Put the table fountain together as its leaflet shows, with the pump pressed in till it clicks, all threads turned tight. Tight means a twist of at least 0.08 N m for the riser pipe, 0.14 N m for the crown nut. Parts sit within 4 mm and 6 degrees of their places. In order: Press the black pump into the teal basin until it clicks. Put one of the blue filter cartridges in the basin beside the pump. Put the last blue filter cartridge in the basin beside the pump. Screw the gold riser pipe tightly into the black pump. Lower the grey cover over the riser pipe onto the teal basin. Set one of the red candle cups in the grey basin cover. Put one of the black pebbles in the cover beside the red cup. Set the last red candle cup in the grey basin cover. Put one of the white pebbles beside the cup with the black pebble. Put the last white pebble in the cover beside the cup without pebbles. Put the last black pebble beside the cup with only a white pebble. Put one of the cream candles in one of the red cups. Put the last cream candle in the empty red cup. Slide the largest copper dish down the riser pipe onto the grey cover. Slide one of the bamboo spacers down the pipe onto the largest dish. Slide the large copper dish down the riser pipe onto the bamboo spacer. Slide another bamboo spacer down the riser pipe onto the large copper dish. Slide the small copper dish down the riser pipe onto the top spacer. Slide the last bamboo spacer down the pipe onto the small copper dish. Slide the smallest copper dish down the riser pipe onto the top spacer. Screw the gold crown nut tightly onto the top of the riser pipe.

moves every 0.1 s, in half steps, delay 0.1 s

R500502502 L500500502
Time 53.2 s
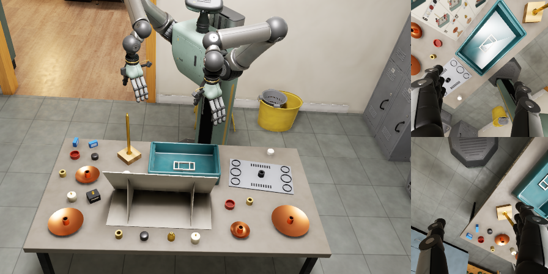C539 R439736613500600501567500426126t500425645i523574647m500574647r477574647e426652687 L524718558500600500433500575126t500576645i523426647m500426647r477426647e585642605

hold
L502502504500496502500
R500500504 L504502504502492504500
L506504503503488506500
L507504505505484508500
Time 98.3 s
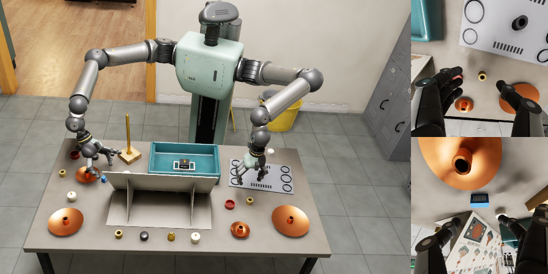C539 R419785531547585478538503593070t500455645i523600631m500543646r477603629e397704620 L576773520501600500600499508063t500541645i523460647m500461647r477460647e624676571

hold
hold
Rt500498501i500502498m500502501r500498502
Rt500491503i500495504m500509502r500492507
Rt500480503i500489508m500518502r500485511
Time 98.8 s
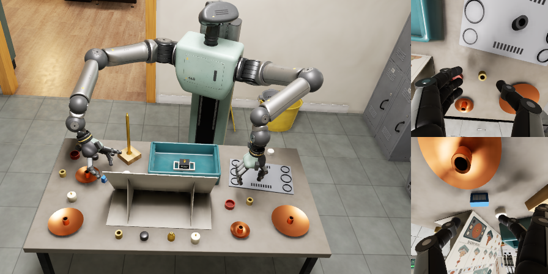C539 R419785531547585478538503593075t500453646i523598633m500546647r477601631e397704620 L576773520501600500600499508063t500541645i523460647m500461647r477460647e624676571

Rt500476501i500482511m500526500r500477514
Rt500479498i500481510m500518499
Ri500488505m500513498r500486507
Rt500491497i500495500
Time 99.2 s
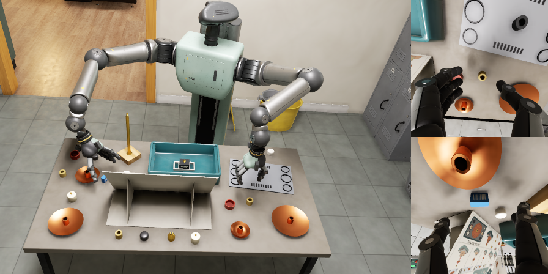C539 R419785531547585478538503593123t500429646i523573649m500570648r477578645e397704620 L576773520501600500600499508063t500541645i523460647m500461647r477460647e624676571

Rt500495499i500501498m500504499
Rt500497499
R502494501505502509500t500503500i500499498m500497500r500496500e509480491
R504482500513502524500t500508500i500494499m500493500r500492500
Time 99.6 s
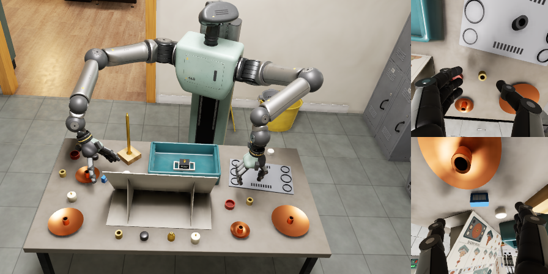C539 R419785531545587479538503592126t500426645i523572647m500573647r477573647e398702620 L576773520501600500600499508063t500541645i523460647m500461647r477460647e624676571

R509470500520502541500t500510500i500491500m500491500r500490500
R512466499527502555500t500510499i500490499m500490499r500490499
R509476500526502557500t500508499i500490499m500490499r500490499
R506496501521502544500t500507500i500490500m500490500r500490500
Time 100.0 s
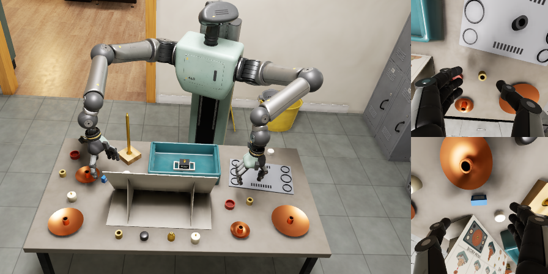C539 R420779530512599494538501592105t500437645i523560647m500560647r477560647e412690608 L576773520501600500600499508063t500541645i523460647m500461647r477460647e624676571

R504508502514502527500t500506500i500490500m500490500r500490500
R501506503506500512500t500506500i500489500m500489500r500489500
Rt500507500i500495500m500496500r500495500
R501500503t500508499i500495500m500496500r500495500
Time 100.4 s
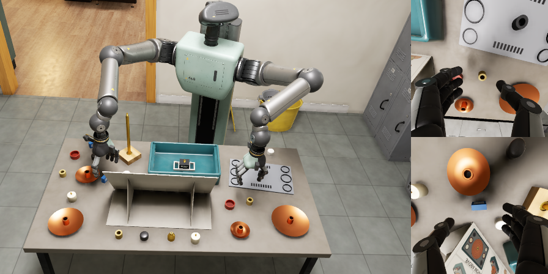C539 R420780531500600500539500592087t500444645i523548646m500549647r477549647e419689603 L576773520501600500600499508063t500541645i523460647m500461647r477460647e624676571

Rt500506500i500499500m500499500r500499500
Rt500501500i500496500m500496500r500496500
Ri500499500m500499500r500499500
Rt500502500m500499500
R499514502t500506500i500497500m500496500r500497500
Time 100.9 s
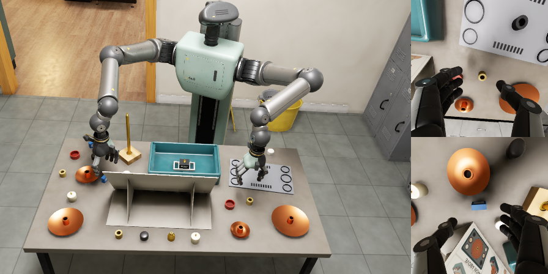C539 R420780531500600500539500592081t500448645i523546646m500547647r477546647e419689603 L576773520501600500600499508063t500541645i523460647m500461647r477460647e624676571

R498538504t500510500i500493500m500492500r500493500
R496552503t500511500i500490500m500490500r500490500
R496550503t500510500i500489500m500489500r500489500
R498540504t500508500i500488500m500488500r500488500
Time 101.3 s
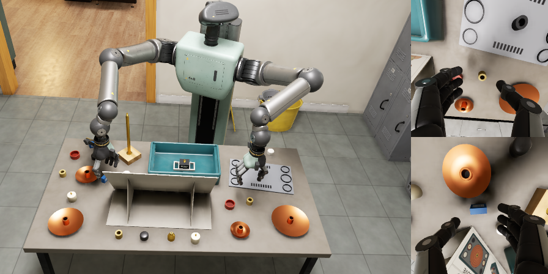C539 R420789531500600501539499592061t500458645i523537647m500537647r477537647e418694602 L576773520501600500600499508063t500541645i523460647m500461647r477460647e624676571

R498534504t500509500i500488500m500488500r500488500
R499526502t500510500i500495500m500495500r500495500
R499518502t500511500i500495500m500495500r500495500
R502508501t500504499
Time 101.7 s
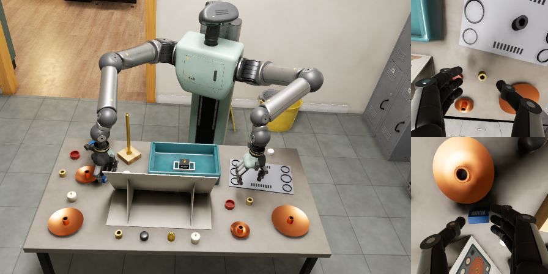C539 R419795531500600500539500592041t500468645i523527647m500527647r477527647e418698601 L576773520501600500600499508063t500541645i523460647m500461647r477460647e624676571

R501504503i500499500m500498500r500499500
Rt500502500r500499500
Rt500509498i500497499m500496499r500497499
Rt500515496i500493498m500493498r500493498
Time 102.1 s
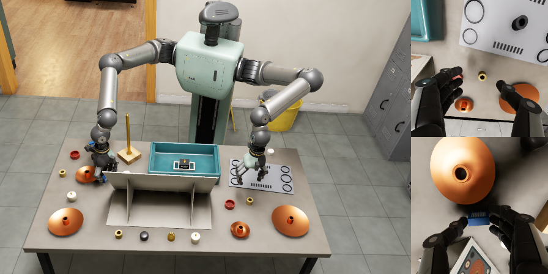C539 R419795531500600500539500592037t500471645i523526646m500526647r477525647e418698601 L576773520501600500600499508063t500541645i523460647m500461647r477460647e624676571

Rt500517495i500492498m500491497r500492498
Rt500512496i500495499m500490497r500495499
Rt500508498m500490498
Rt500503500i500501501m500490499r500501501
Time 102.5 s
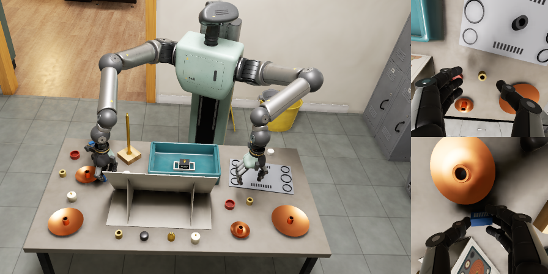C539 R419795531500600500539500592035t500477643i523519645m500529647r477518645e418698601 L576773520501600500600499508063t500541645i523460647m500461647r477460647e624676571

Rt500501500i500503501m500491499r500503501
Rt500500501i500503501m500492499r500503501
Ri500503501m500493499r500503501
Rt500501500m500494499
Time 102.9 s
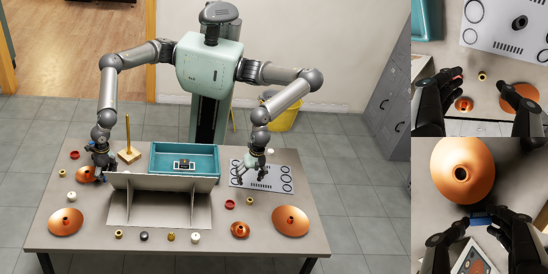C539 R419795531500600500539500592036t500474645i523521646m500528647r477521646e418698601 L576773520501600500600499508063t500541645i523460647m500461647r477460647e624676571

Rt500501500i500502501m500495499r500502501
Ri500502500m500496499r500502500
R499502502t500501500
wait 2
Rt500501499i500507500r500507500
R499502502i500508501r500508501
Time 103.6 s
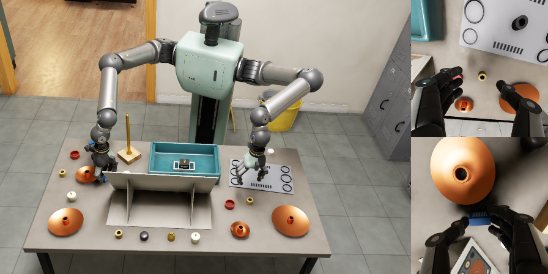C539 R419795531500600500539500592037t500472645i523527646m500527647r477527646e418698601 L576773520501600500600499508063t500541645i523460647m500461647r477460647e624676571

Ri500508501r500508501
Ri500508501r500508501
Ri500507500r500507500
Ri500507500r500506500
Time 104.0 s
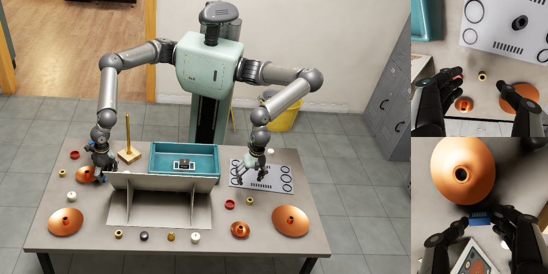C539 R419795531500600500539500592037t500472645i523535647m500527647r477535647e418698601 L576773520501600500600499508063t500541645i523460647m500461647r477460647e624676571

Ri500506499r500506499
hold
hold
hold
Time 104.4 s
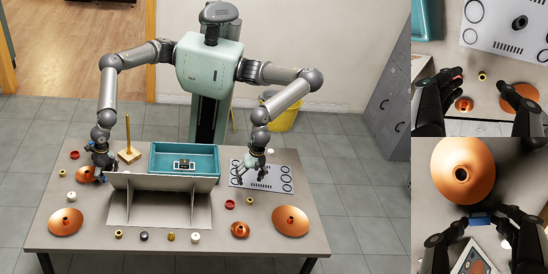C539 R419795531500600500539500592037t500472645i523541646m500527647r477540647e418698601 L576773520501600500600499508063t500541645i523460647m500461647r477460647e624676571

R499484502
R499464502499498502500
R501440503499496502500
R506426505500494500500
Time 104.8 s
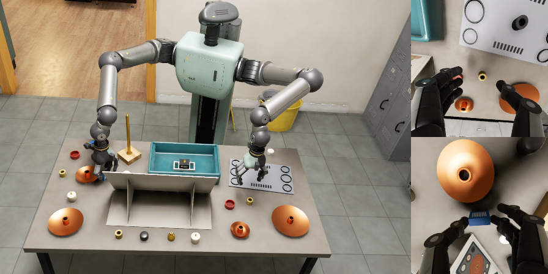C539 R419788531500600500537500593037t500472645i523541646m500527647r477541647e417694602 L576773520501600500600499508063t500541645i523460647m500461647r477460647e624676571

R530428512500492500500
R558444523500490500500
R589460532500486500500e503460512
R610476540502484501500
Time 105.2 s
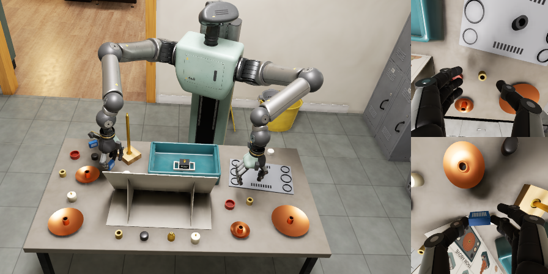C539 R430775535500600499530501595037t500472645i523541646m500527647r477541647e417684606 L576773520501600500600499508063t500541645i523460647m500461647r477460647e624676571

R621486543503482499500e517470502
R620492542501480498500e526468497
R618492541501480498500e530472492
R619492544501480498500
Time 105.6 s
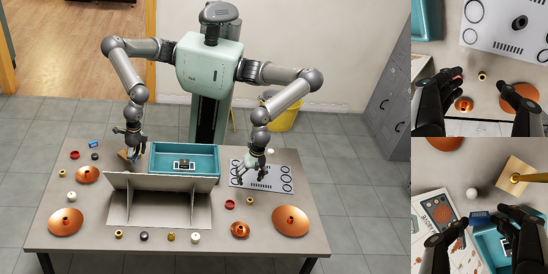C539 R457772544500600500516500599037t500472645i523541646m500527647r477541647e422678605 L576773520501600500600499508063t500541645i523460647m500461647r477460647e624676571

R619492544500480500500
R620494542500482500500
R618498541501484498500
R615504542501484498500
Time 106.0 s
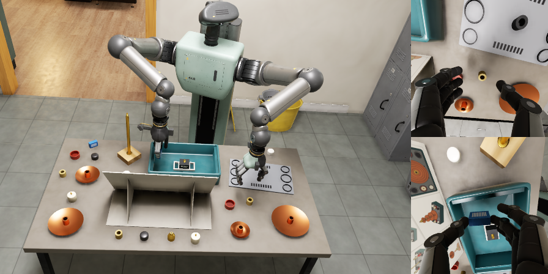C539 R483770552500600500502500600037t500472645i523541646m500527647r477541647e431676601 L576773520501600500600499508063t500541645i523460647m500461647r477460647e624676571

R585522532501486498500
R555542520501490498500e535516479
R524552509
R506550505500498500500
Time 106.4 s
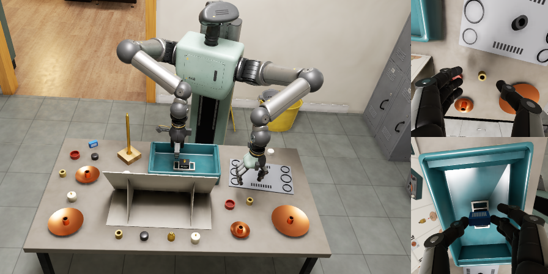C539 R496778557500600500495500600037t500472645i523541646m500527647r477541647e439679596 L576773520501600500600499508063t500541645i523460647m500461647r477460647e624676571

R499530502
hold
R497502501
hold
hold
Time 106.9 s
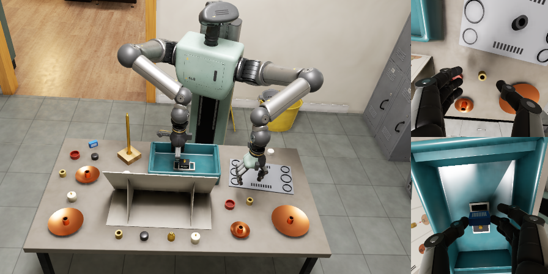C539 R496782557500600500495500600037t500472645i523541646m500527647r477541647e439681595 L576773520501600500600499508063t500541645i523460647m500461647r477460647e624676571

hold
R499504502503498499500
R499514502
R499538502
R499558502
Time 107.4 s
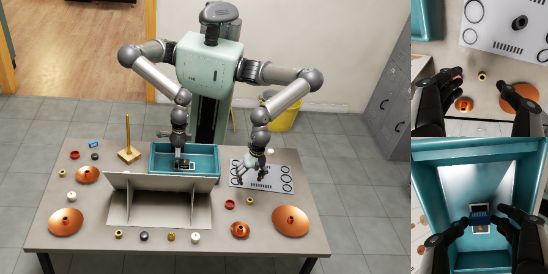C539 R496784557500600501494499600037t500472645i523541646m500527647r477541647e439684594 L576773520501600500600499508063t500541645i523460647m500461647r477460647e624676571

R499548502
R499526502
R499510502
R499508502
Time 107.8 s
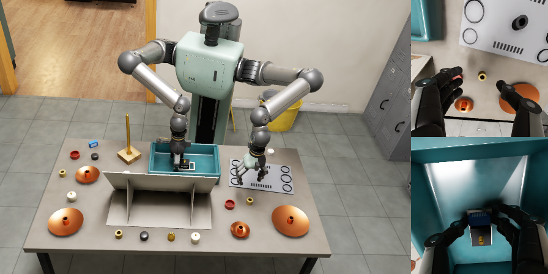C539 R496792557500600502494498600037t500472645i523541646m500527647r477541647e440688592 L576773520501600500600499508063t500541645i523460647m500461647r477460647e624676571

hold
hold
hold
R501500503m500498500
Rt500501500m500499500
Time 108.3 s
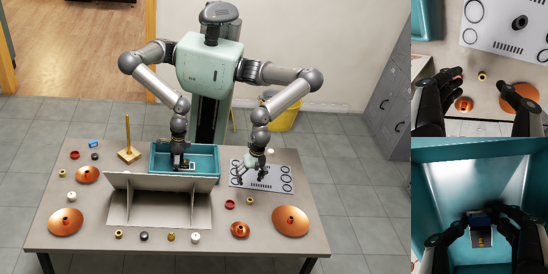C539 R496793557500600501494499600037t500472645i523541646m500527647r477541647e440688592 L576773520501600500600499508063t500541645i523460647m500461647r477460647e624676571

R499500502t500499500m500501500
Ri500501500r500501500
Rt500499500i500502500m500501500r500502500
Rt500498500m500501500
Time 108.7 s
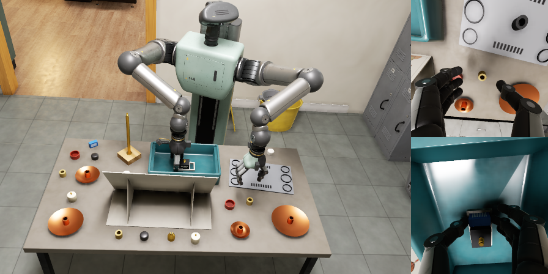C539 R496792557500600502494499600039t500471645i523542646m500528647r477542647e440688592 L576773520501600500600499508063t500541645i523460647m500461647r477460647e624676571

Rt500496500i500504500m500503500r500504500
Rt500491500i500507500m500508500r500507500
R499500502t500486500i500509500m500514500r500510500
R499496502t500485500i500510500m500515500r500511500
R501484503r500506500
